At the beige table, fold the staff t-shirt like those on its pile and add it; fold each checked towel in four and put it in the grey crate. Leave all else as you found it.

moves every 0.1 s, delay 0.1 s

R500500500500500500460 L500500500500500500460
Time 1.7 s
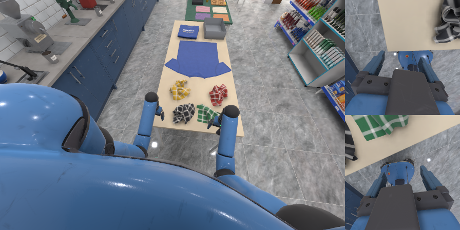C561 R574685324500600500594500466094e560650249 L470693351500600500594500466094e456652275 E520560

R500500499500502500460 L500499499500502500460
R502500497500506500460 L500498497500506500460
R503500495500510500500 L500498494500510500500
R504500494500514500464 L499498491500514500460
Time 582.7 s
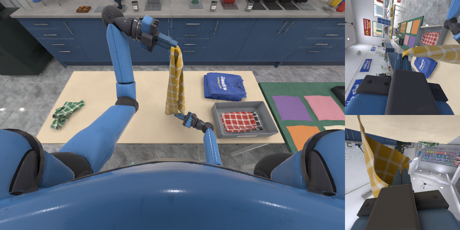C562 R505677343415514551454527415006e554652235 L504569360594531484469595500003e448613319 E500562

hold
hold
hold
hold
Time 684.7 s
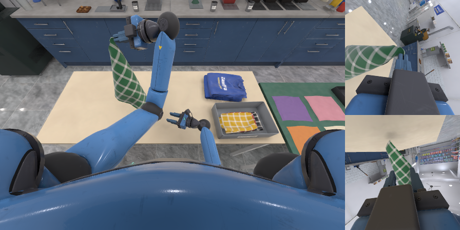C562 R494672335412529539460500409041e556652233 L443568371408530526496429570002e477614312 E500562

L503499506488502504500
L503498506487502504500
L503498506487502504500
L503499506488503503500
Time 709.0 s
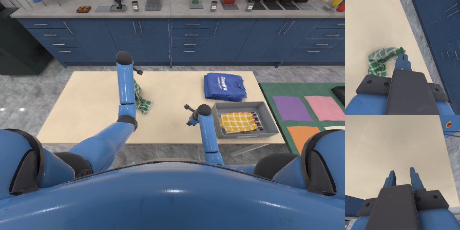C562 R531694337480596517453505412041e554653249 L421640407469576557558468575002e444631303 E500562

L474532503492508495500
L479526502494507496500
L486517502496505497500
L493509500
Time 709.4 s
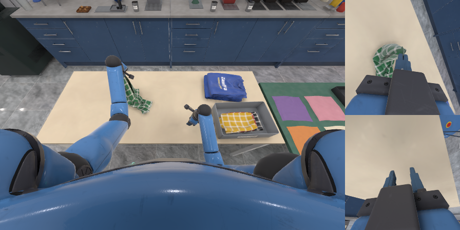C562 R531694337480596517453505412041e554653249 L411653409481584551564471572002e436629304 E500562

hold
hold
L501499500
L501500500499500500500
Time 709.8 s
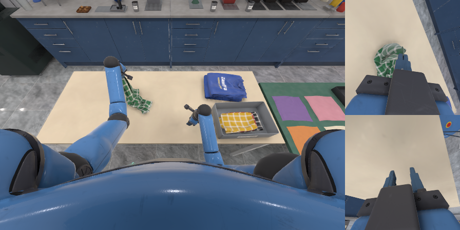C562 R531694337480596517453505412041e554653249 L409654409482584550564472571002e435629305 E500562

hold
hold
L500499500
hold
hold
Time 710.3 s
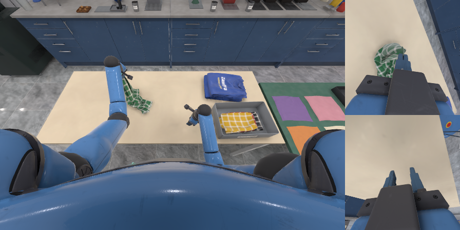C562 R531694337480596517453505412041e554653249 L409654409482585549564472572002e435629305 E500562

hold
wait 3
R497499502500500499500 L495503500
R493499505499501499500 L489506501500499499500
R488498509498501499500 L482510503499497499500
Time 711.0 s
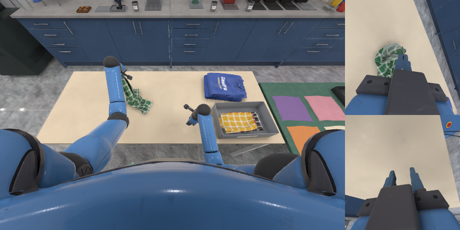C562 R530694337481597517452506412041e553653250 L408655409482585549564472572002e434628305 E500562

R485497511498501499500 L478513503499497499500
R484497513498502499500 L476515503499497499500
R484498512498502499500 L476514503499497499500
R485497512498502499500 L477513503499496499500
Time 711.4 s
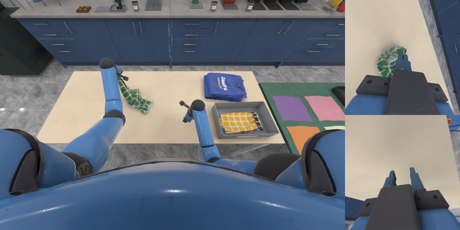C562 R524693342483597514450503413041e552652257 L398661410481586547560472575002e430626307 E500562

R485497512498502499500 L478514502498496499500
R485497512499501499500 L477513503499497499500
R485498511499501498500 L477513503499497498500
R488498509498502499500 L481511502499497499500
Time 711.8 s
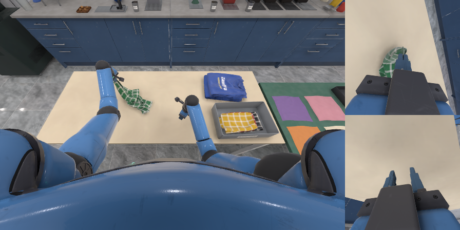C562 R517692348485598512448502414041e548650265 L388667412480588544555473579002e425621310 E500562

R491498507 L487507502
R496499503500500500500 L494503500500499500500
R499499500 L499499500
hold
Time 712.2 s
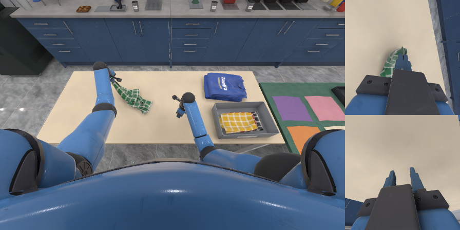C563 R514692350486598510447501415041e547649269 L383670412480588543553473581002e422617312 E500562

hold
hold
hold
hold
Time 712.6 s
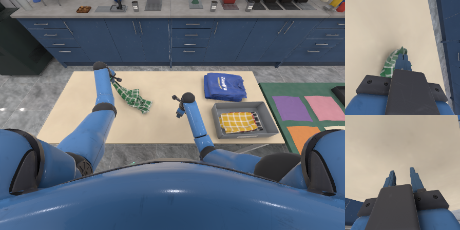C562 R514692350486598511447501415041e546649269 L383670413480588543553473580002e422617312 E500562

L502500499 B501502500
L503500498 B501503500
R500500500 L503500498 B501504500
L504500498 B502505500
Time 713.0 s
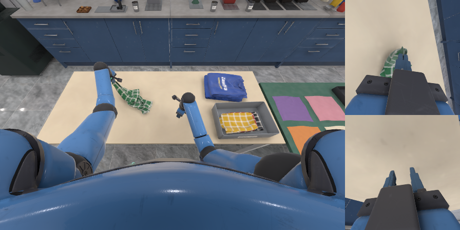C562 R514692350486598511447501415041e546649269 L384670412480588543553473581002e422618312 E500562

L506499498 B502506500
L507500497 B503507500
L508500496 B503508500
L509500497 B503509500
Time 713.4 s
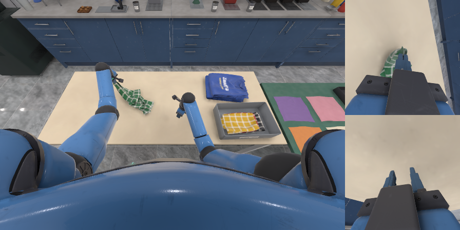C562 R514692350486598511447501415041e547649269 L387670411480588543553473581002e424620310 E500562

L510500497 B503510500
L511500495 B504511500
L511500495 B505511500
L511500495 B505512500
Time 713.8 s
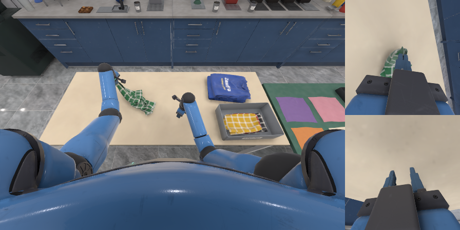C562 R514692350486598511447502415041e547649269 L391670409480588543553473580002e427623308 E500562

L513500496499500500500 B505513500
L514500495 B505514500
L513500494 B505514500
L513499494 B505514500
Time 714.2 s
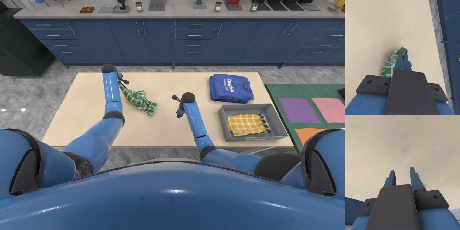C562 R514692350486598510447501415041e547649269 L397670407480588542553474581002e430627305 E500562

L515499494 B506515500
L516500494 B506515500
L515501495 B506515500
L515500494 B505516500
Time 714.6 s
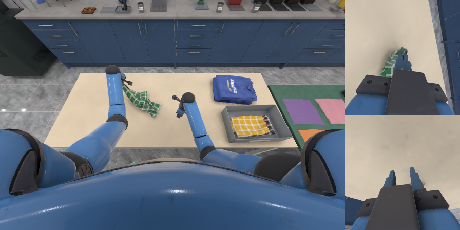C562 R514692350486598511447501415041e547649269 L404670404480588542553473581002e434630303 E500562

L515499494 B506516500
L514500493 B506515500
L515500494 B506515500
L516500495 B505515500
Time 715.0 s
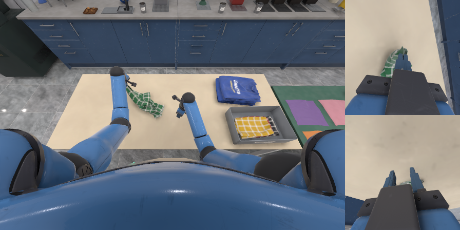C562 R514692350486598511447502415041e547649269 L411670402480588542553473581002e437633300 E500562

L515500494 B505515500
L514499494 B505514500
L513499494 B505514500
L513500495 B505513500
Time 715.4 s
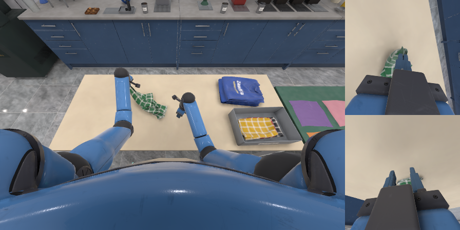C562 R514692350486598511447502415041e547649269 L417670399480588542553473581002e440635297 E500562

L512500496 B505512500
L511500496 B505511500
L511500495 B504511500
L511499496 B503510500
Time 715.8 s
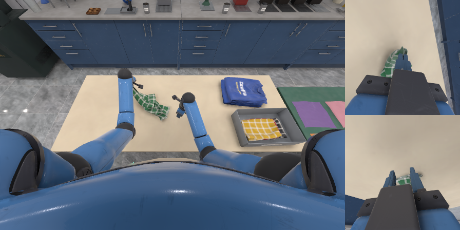C562 R514692350486598510447501415041e547649269 L422670397480588542553473581002e442637295 E500562

L509499496 B503510500
L508499496 B503509500
L507500497 B503507500
L506500498 B503506500
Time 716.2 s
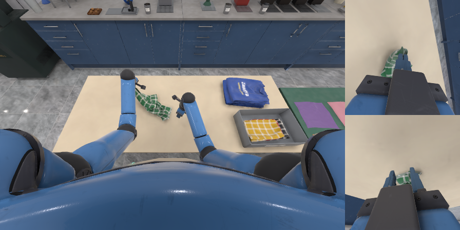C562 R514692350486598511447502415041e547649269 L426670396480588542553473581002e444638294 E500562

L506500498 B502505500
L504500498 B501504499
L503499498 B501503500
hold
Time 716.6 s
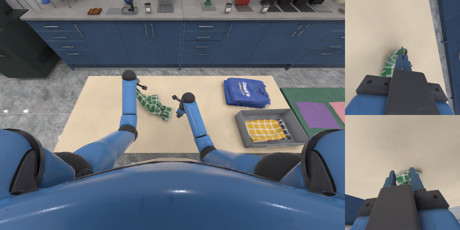C563 R514692350486598510447501415041e546649269 L428670395480588542553474581002e444639293 E500562

hold
hold
hold
hold
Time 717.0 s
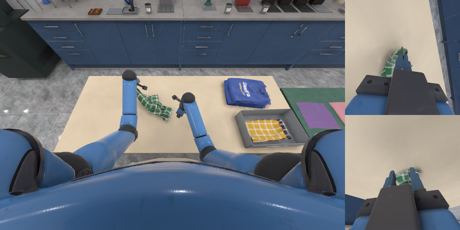C562 R514692350486598511447501415041e546649269 L429670395480588542553474581002e444639293 E500562

R495502503499499499494
R489504507499499498500
R484505511498498497500
R481507514497497496500
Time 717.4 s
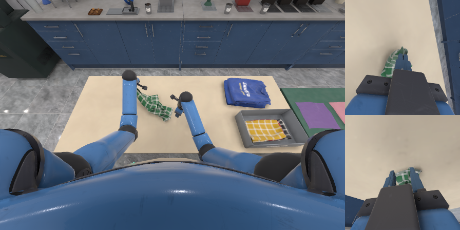C562 R511693353488599509448501414041e545648272 L428670395480588542553474581002e444639293 E500562

R479508516497497495500
R478509516497497495500
R478508515497497495500
R479507514497497496500
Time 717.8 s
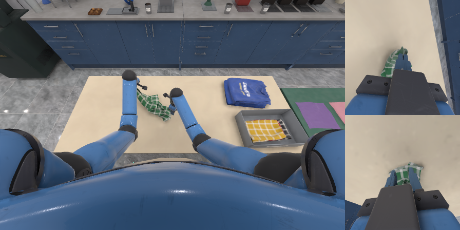C562 R501697359495600503453501412035e538643283 L428670395480588542553474581002e444639293 E500562

R483506512498497497500
R488504508499498498500
R495501504500499499500
R499500501
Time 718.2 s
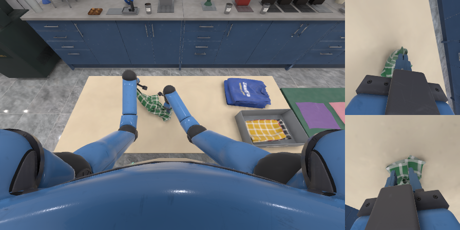C562 R495700364500600500456500410035e531635292 L429670395480588542553474581002e444639293 E500562

hold
hold
R499502501
R498506502
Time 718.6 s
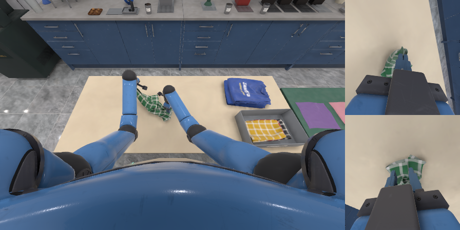C562 R494700364500600500456500410035e530635293 L428670395480588542553474581002e444639293 E500562

R497510503500501500500
R497512503
R496513504
R496513503500501500500
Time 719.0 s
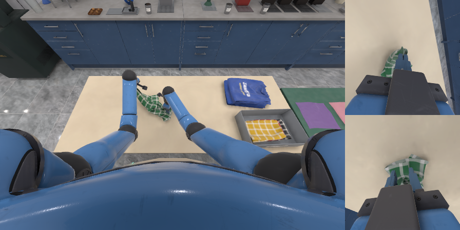C562 R493705366500600500455500410035e529633295 L429670395480588542553474581002e444639293 E500562

R497513503
R498514502
R499514501
R500513500
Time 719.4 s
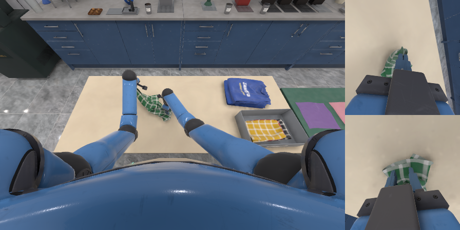C562 R492711367500600500455500411035e527630298 L429670395480588542553474581002e444639293 E500562

R500511500
R500507500
R500503500
hold
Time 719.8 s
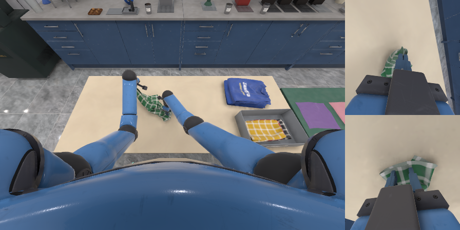C562 R492715367500600500455500411035e526628300 L428670395480588542553474581002e444639293 E500562

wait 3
R500500498500500500497
R499500497
R498500497
R498500498
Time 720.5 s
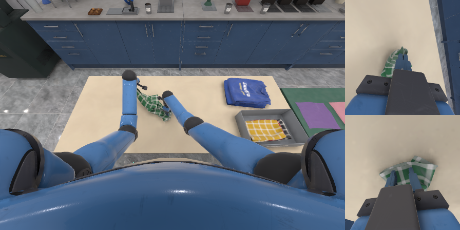C562 R492716366500600500455500411035e526628300 L428670395480588542553474581002e444639293 E500562

R499500498500500500497
R499500497
R499500497500500500497
R499500497
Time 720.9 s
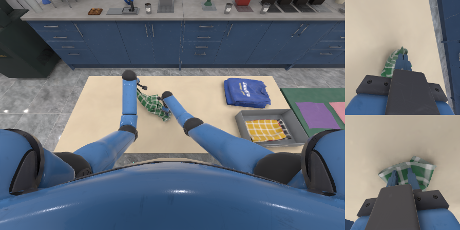C562 R491716365500600500455500411029e526629299 L429670395480588542553474581002e444639293 E500562

R499500497500500500497
R499500497
R499500497500500500497
R499500498
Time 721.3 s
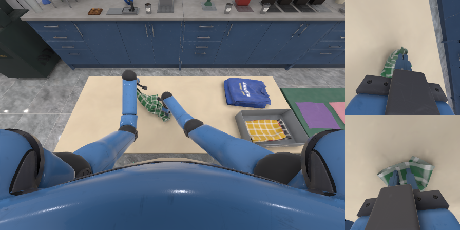C562 R491716364500600500455500411023e526630298 L428670395480588542553474581002e444639293 E500562

R499500499500500500497
hold
R500500500500500500497
hold
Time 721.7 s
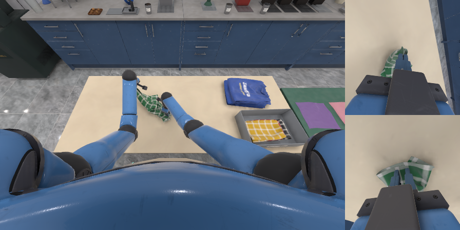C562 R490716363500600500455500411017e526630297 L428670395480588542553474581002e444639293 E500562

R500500500500500500497
hold
R500500500500500500497
hold
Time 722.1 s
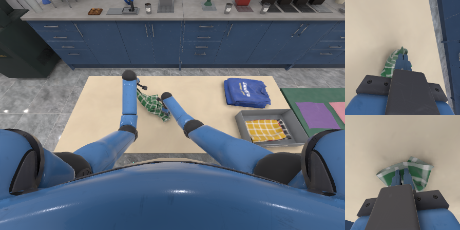C562 R490716363500600500455500411011e526630297 L428670395480588542553474581002e444639293 E500562

R500500500500500500497
hold
hold
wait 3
R500497500499500501536
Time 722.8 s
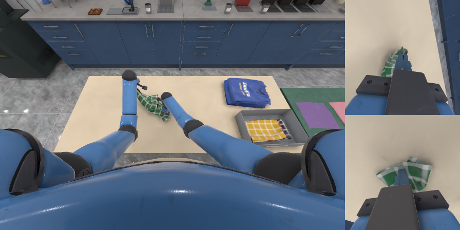C562 R490716363500600500455500411000e526630297 L428670395480588542553474581002e444639293 E500562

R501493501498500501500
R501491502497500501500
R501491502497500501500
R502495502
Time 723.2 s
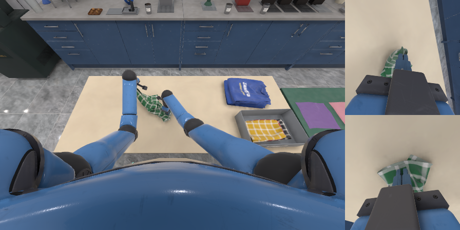C562 R490713364498600496455496411013e526630298 L428670395480588542553474581002e444639293 E500562

R503497503
R502497504
R502497505
R502498505
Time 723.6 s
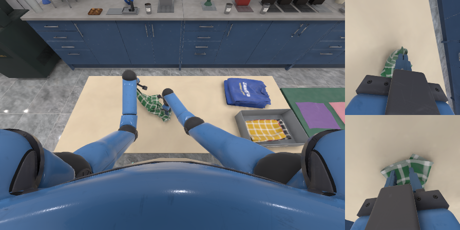C562 R491711366498600495455495411036e527628300 L428670395480588542553474581002e444639293 E500562

R502499504
R502503502
R501506501
R500507500
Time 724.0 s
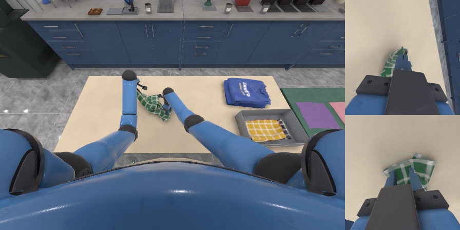C562 R492712367498600495455495411036e526627302 L428670395480588542553474581002e444639293 E500562

R500507499
R500508499
R500507500
R500504500
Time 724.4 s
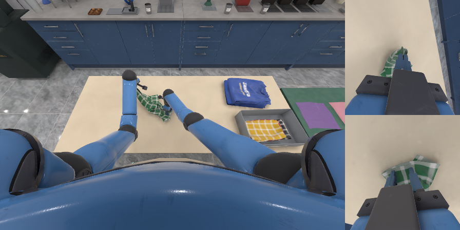C562 R492716367498600495455495411036e525625304 L428670395480588542553474581002e444639293 E500562

hold
hold
hold
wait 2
R500502499500500501497
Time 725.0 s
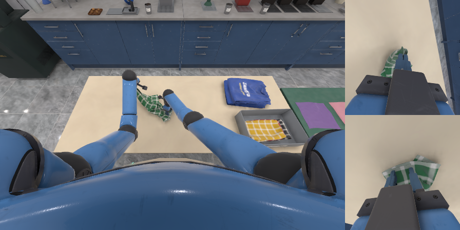C562 R492716367498600496455496411036e525624305 L428670395480588542553474581002e444639293 E500562

hold
hold
R501502499
hold
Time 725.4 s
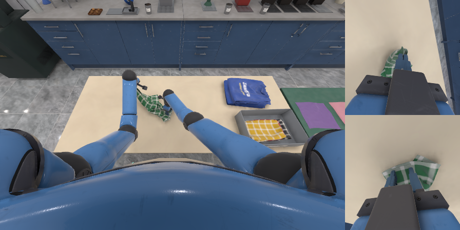C562 R492716368498600496455496411033e525624304 L428670395480588542553473581002e444639293 E500562

R501502499499500500497
hold
R500501498499500500497
hold
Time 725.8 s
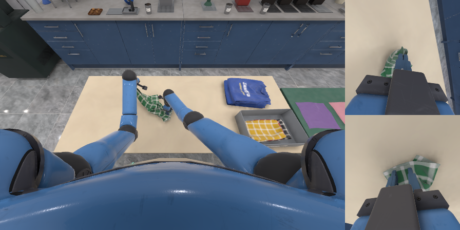C562 R492716368498600496455495411028e525624305 L428670395480588542553473581002e444639293 E500562

R501502499500500500497
hold
R501501498500500500497
hold
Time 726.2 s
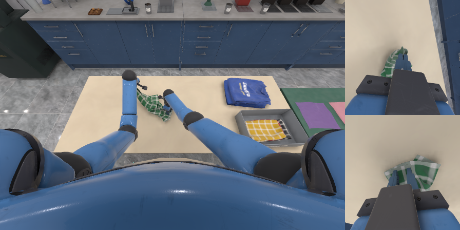C562 R492716368498600496455496411022e525624304 L429670395480588542553473581002e444639293 E500562

R500502499499500500497
hold
R500501499500500500497
hold
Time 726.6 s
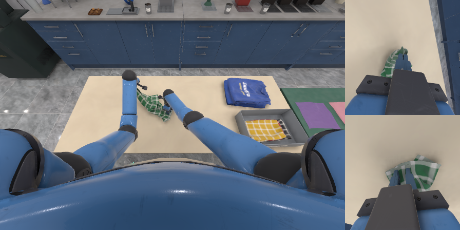C562 R492716368498600496455495411017e525623305 L428670395480588542553474581002e444639293 E500562

R501501498500500500497
hold
R500501499499501500497
hold
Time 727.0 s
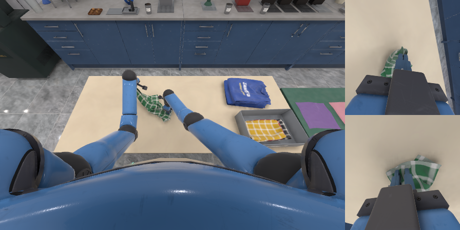C562 R492716367498600496455496411012e525625304 L428670395480588542553474581002e444639293 E500562

R501502499500500500497
R501501499
hold
hold
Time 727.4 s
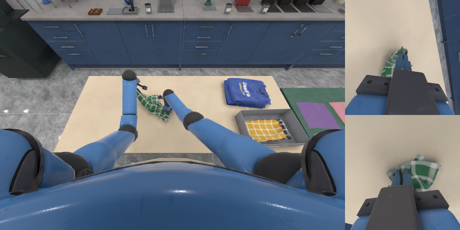C562 R492716367498600496454495411010e525624304 L429670395480588542553473581002e444639293 E500562

R500502499500500500497
R500502499500500500507
R501501500500500500497
hold
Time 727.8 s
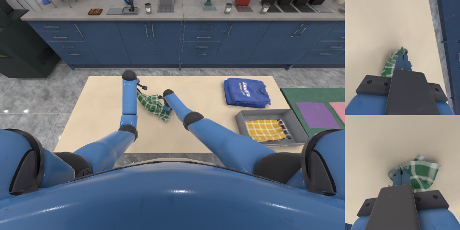C562 R492716367498600496454495411005e525624304 L428670395480588542553473581002e444639293 E500562

hold
R500501499500500500497
hold
hold
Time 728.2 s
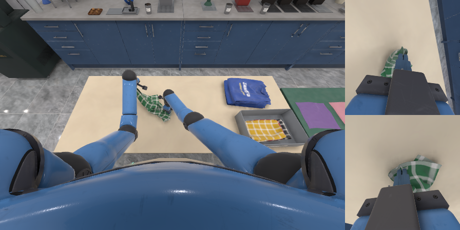C562 R492716367498600496454495411002e525624304 L428670395480588542553474581002e444639293 E500562

hold
hold
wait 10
R501494500501499500500 L500498500500499499500
R502485500502498499500 L500495499501498498500
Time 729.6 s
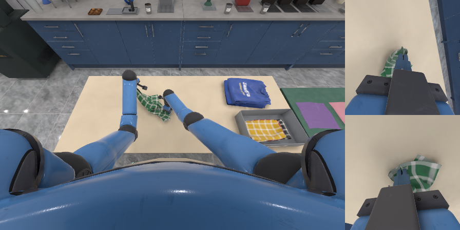C562 R492716367498600496454495411003e525624304 L428670395480588542553474581002e444639293 E500562

R504474499504497499500 L499491499501498497500
R504467499505496499500 L498490499501498497500
R505464498506496499500 L499489499502497497500
R505464500506495499500 L499489498502496496500
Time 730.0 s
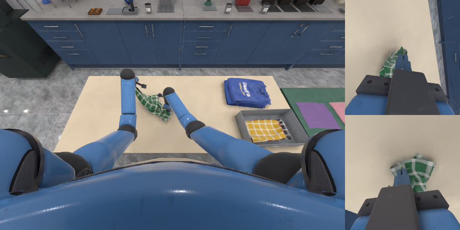C562 R494705367499600502458501409003e529633295 L428667395482589543549470582002e443638293 E500562

R508466503506495498500 L498486498502496495500
R511466506507495498500 L497482498503496495500
R513467508507495498500 L496481498503495495500
R514467509508495498500 L495481498503495495500
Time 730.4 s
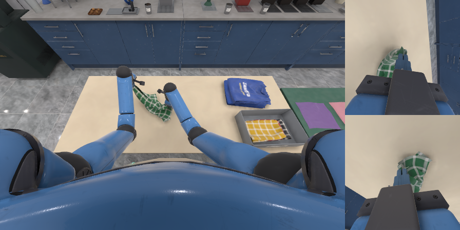C562 R497690368500599512465511407003e532638290 L427661394486588545542464583002e442638293 E500562

R514466508508495499500 L496480497504495495500
R514467508508495499500 L496480497504495495500
R514467508508494498500 L496480497503495495500
R514467509507494498500 L496480498503495495500
